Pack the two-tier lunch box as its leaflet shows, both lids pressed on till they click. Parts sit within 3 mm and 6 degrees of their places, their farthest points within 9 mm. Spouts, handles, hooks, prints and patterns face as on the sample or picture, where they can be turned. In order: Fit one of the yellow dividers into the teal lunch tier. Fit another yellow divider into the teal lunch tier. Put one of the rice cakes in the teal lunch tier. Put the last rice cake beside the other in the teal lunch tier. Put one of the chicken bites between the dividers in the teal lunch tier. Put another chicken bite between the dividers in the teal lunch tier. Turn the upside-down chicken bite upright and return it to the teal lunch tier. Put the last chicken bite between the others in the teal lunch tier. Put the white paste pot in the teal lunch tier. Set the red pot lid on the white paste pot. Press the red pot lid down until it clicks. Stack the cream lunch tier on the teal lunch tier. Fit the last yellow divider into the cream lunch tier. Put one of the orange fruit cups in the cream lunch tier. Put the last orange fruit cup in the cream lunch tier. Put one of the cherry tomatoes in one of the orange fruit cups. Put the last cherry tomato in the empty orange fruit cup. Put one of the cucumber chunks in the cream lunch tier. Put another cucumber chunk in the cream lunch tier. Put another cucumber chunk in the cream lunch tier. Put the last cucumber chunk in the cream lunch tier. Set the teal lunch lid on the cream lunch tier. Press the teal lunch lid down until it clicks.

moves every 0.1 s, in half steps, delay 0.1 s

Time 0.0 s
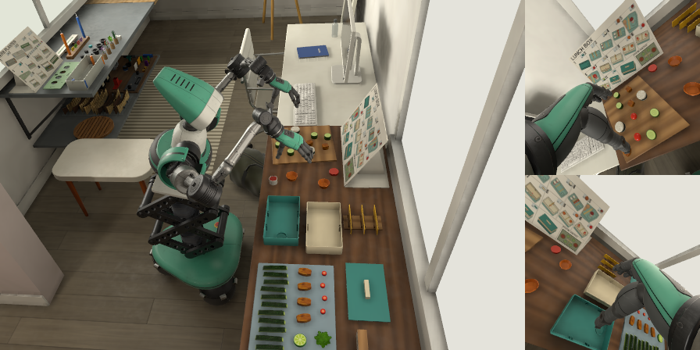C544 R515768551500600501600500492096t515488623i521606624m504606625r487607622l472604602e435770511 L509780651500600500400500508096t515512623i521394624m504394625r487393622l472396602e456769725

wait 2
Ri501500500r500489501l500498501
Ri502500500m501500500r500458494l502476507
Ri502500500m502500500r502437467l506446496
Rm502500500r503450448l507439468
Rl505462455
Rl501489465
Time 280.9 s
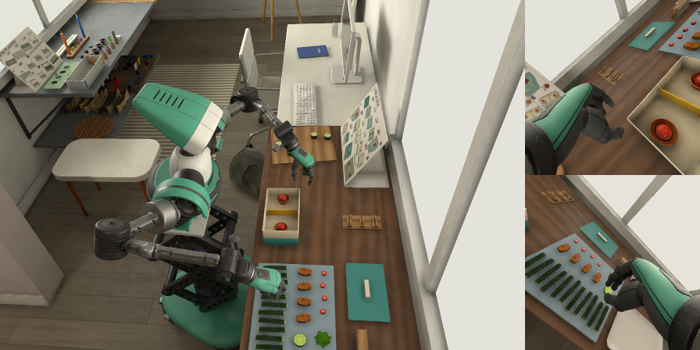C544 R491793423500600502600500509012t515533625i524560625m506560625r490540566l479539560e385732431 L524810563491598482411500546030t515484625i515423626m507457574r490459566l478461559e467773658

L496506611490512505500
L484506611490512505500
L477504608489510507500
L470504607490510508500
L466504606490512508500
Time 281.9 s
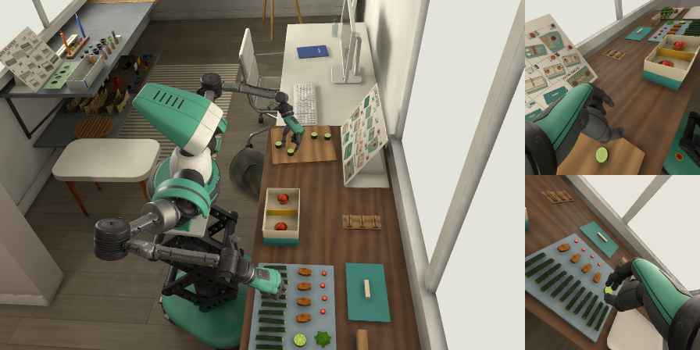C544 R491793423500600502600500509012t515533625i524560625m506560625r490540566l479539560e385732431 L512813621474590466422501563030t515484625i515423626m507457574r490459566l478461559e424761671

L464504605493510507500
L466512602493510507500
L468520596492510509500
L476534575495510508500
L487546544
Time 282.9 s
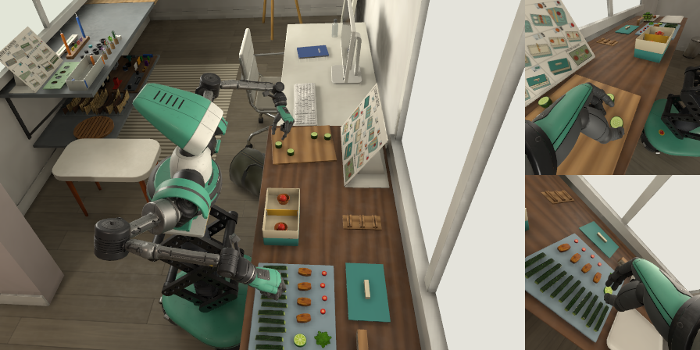C544 R491793423500600502600500509012t515533625i524560625m506560625r490540566l479539560e385732431 L501822651463585463429500570030t515485625i515423626m507457574r490459566l478461559e425762671

hold
hold
L501498498
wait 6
L500518500
L499536502
L499544502
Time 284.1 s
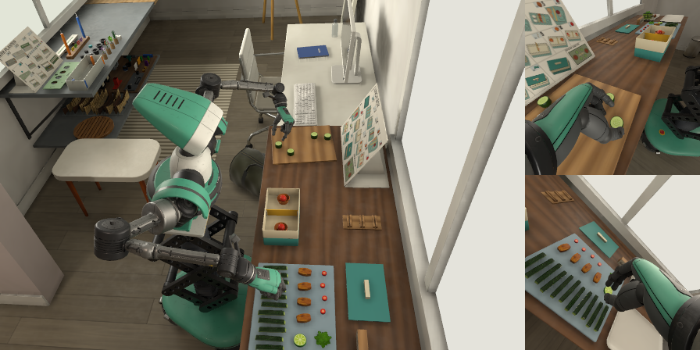C544 R491793423500600502600500509012t515533625i524560625m506560625r490540566l479539560e385732431 L501825651463585463429500571030t515485625i515423626m507457574r490459566l478461559e425762671

L500540500
L500534500
L500526500
L500514500
hold
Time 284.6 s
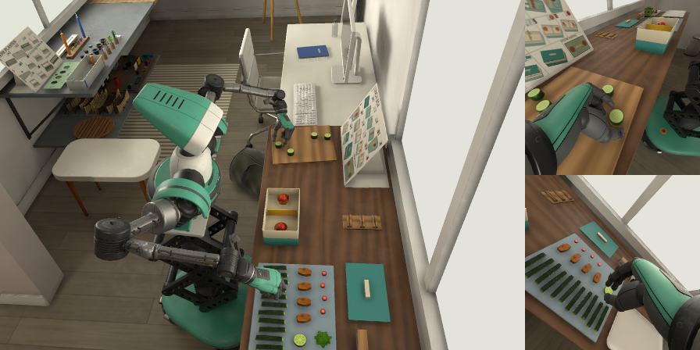C544 R491793423500600502600500509012t515533625i524560625m506560625r490540566l479539560e385732431 L501834651463585463429500571030t515485625i515423626m507457574r490459566l478461559e428764671

hold
Lt500495500i500504500
Lt500492500i500507500
hold
Lt500494499i500507499
Lt500494499i500507499
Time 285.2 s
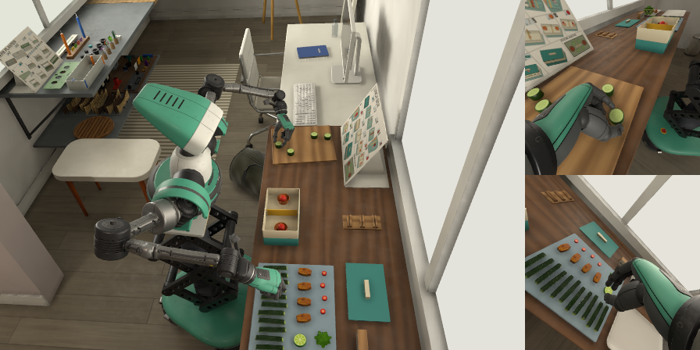C544 R491793423500600502600500509012t515533625i524560625m506560625r490540566l479539560e385732431 L501834651463585463429500571020t515478625i515429626m507457574r490459566l478461559e428764671

Li500506500
Lt500497499i500504499
Lt501496499m500500498r500500498l501500498
Lm500500497r500500497
Lm500500497l501500497
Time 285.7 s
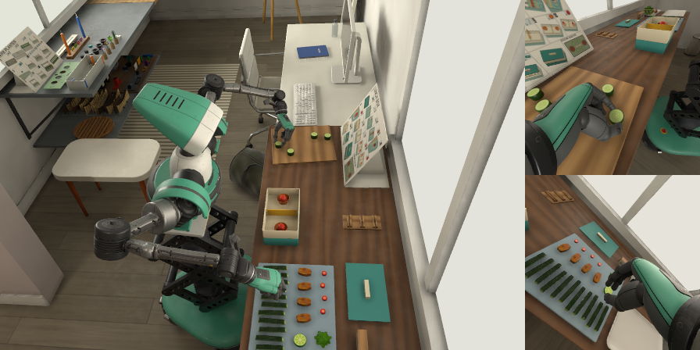C544 R491793423500600502600500509012t515533625i524560625m506560625r490540566l479539560e385732431 L501834651463585463429500571017t515476624i515432625m507457573r490459565l479461559e428764671

Lt500496499m500500497r500500497
hold
Lm500500498r499499498l500499499
L500494500
L499472497
L499446490
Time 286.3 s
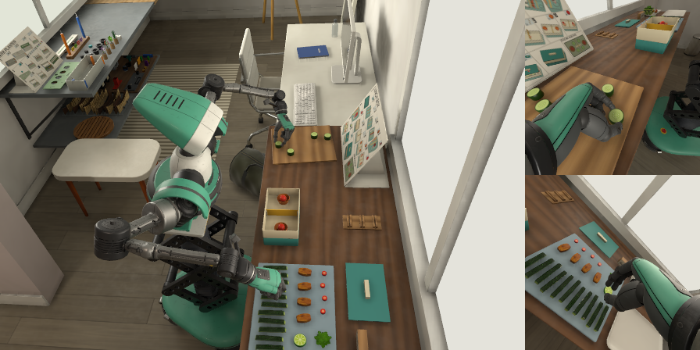C544 R491793423500600502600500509012t515533625i524560625m506560625r490540566l479539560e385732431 L501833651463585463429500571017t515475624i515432625m507457568r490459561l479460555e428763671

L498428466498502499500
L499428438
L498446413500502500500
L499468400500502500500e488500500
L499482393e497508501
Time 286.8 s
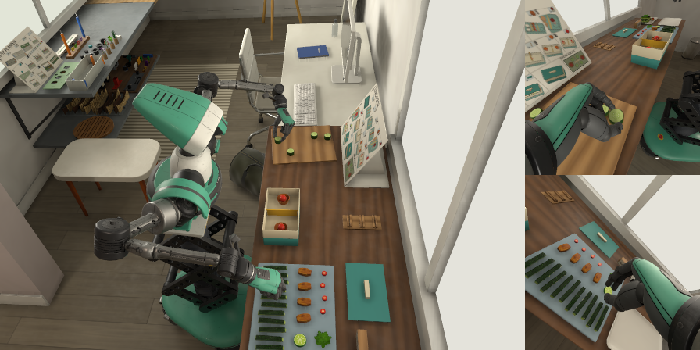C544 R491793423500600502600500509012t515533625i524560625m506560625r490540566l479539560e385732431 L501818637463585464430500571017t515475624i515432625m507457568r490459561l479460555e422761670

L499484393500502500500e504504500
L497486392499504502500
L498486390
L500484391498502499500
L497484392
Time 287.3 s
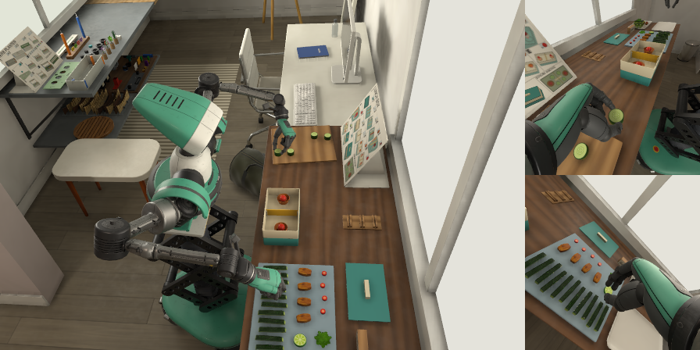C544 R491793423500600502600500509012t515533625i524560625m506560625r490540566l479539560e385732431 L501814611462585464432500573017t515475624i515431625m507457568r490459561l479460555e425762671

L497486392500502500500t499497500
L497486392500502500500
L496486394500502500500
L496484394500502500500
L492484393t500496499i501505499
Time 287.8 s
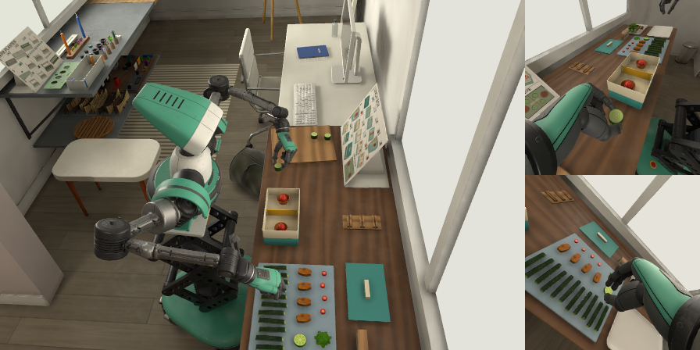C544 R491793423500600502600500509012t515533625i524560625m506560625r490540566l479539560e385732431 L500810580461585466434500575017t514476624i515432625m507457568r490459561l479460555e441767669

L489484394498502499500
L486486394e581518469
L485486393500502500500
L484488395500502500500
L484496402
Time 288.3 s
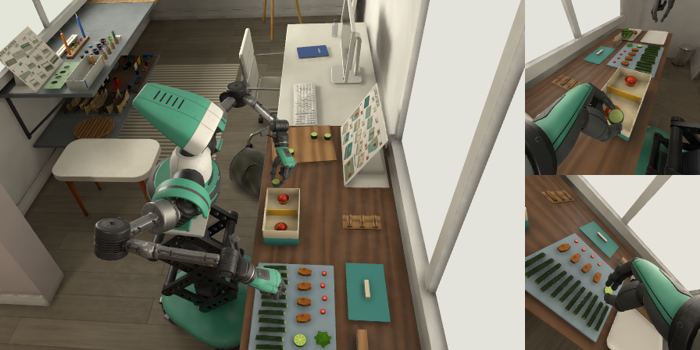C544 R491793423500600501600500509012t515533625i524560625m506560625r490540566l479539560e385732431 L497806555460585466435500576017t514476624i515432625m507457568r490459561l479460555e459772663

L487516430498500499500
L493534462
L498528489500500500500
Lt501495499
hold
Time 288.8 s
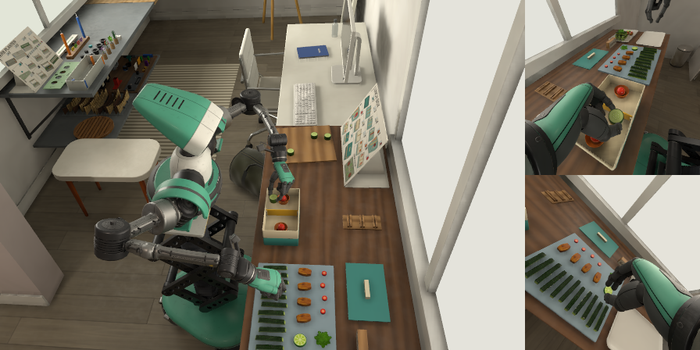C544 R491793423500600502600500509012t515533625i524560625m506560625r490540566l479539560e385732431 L495811539460585467436500577017t514476624i515432625m507457568r490459561l479460555e471776655

hold
L500522500500494500500
L499544502500490500500
L499554502500492500500
L499550502
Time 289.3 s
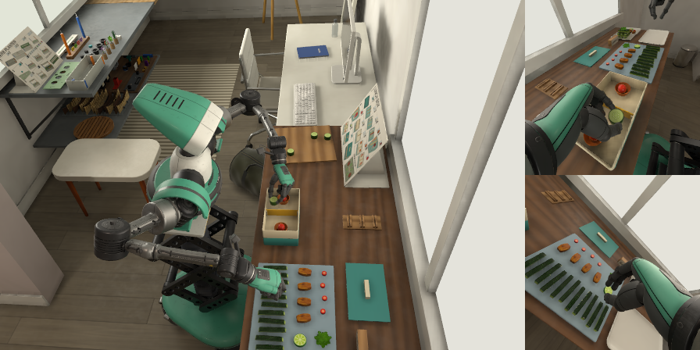C544 R491793423500600502600500509012t515533625i524560625m506560625r490540566l479539560e385732431 L495815539461585465433500575016t514476624i515432625m507457568r490459561l479460555e470777655

L500532500
hold
hold
hold
L497502501
L497504501
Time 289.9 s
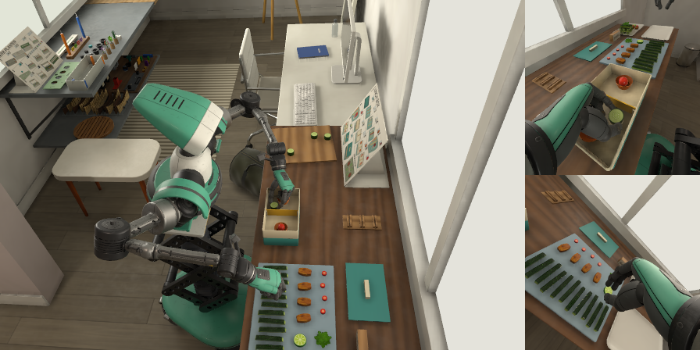C544 R491793423500600502600500509012t515533625i524560625m506560625r490540566l479539560e385732431 L495822540462585465432500574016t514476624i515432625m507457568r490459561l479460555e469780656

L498506499
L500506500
L500504500
hold
L500500500t501496500i500504500
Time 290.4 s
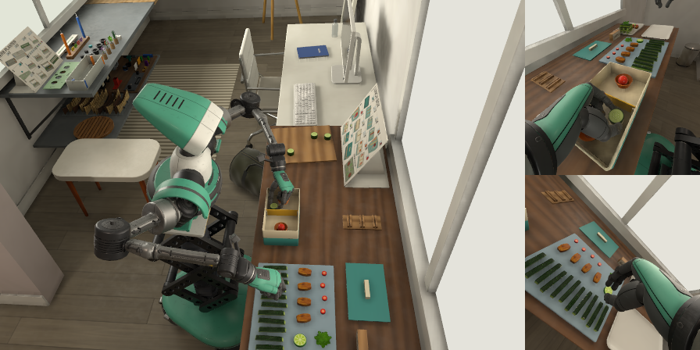C544 R491793423500600502600500509012t515533625i524560625m506560625r490540566l479539560e385732431 L495823539462585465432500574016t514476624i515432625m507457568r490459561l479460555e469780656

hold
Lt501497500i500503500
Lt500499499i500501499
Lt499500499i500500499
Lt499501500i500499500
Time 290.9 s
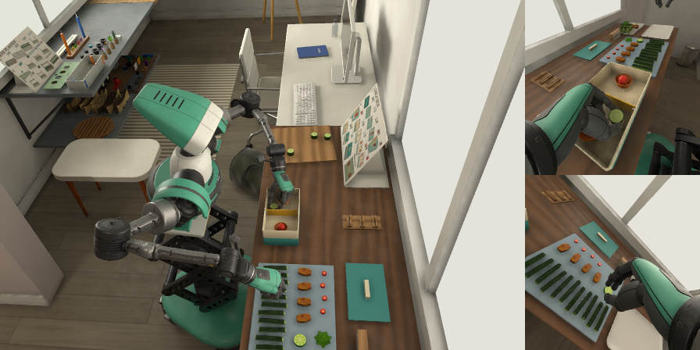C544 R491793423500600502600500509012t515533625i524560625m506560625r490540566l479539560e385732431 L495823539462585465432500574017t515476624i515431625m507457568r490459561l479460555e469780655

Lt500502500i501498500
Lt500502500i500498500
Li500499500
Li500499500m500500503r500500502l500500502
Li500499500m500500504r500501503
Lt501500500i500499500m499500504r500501503
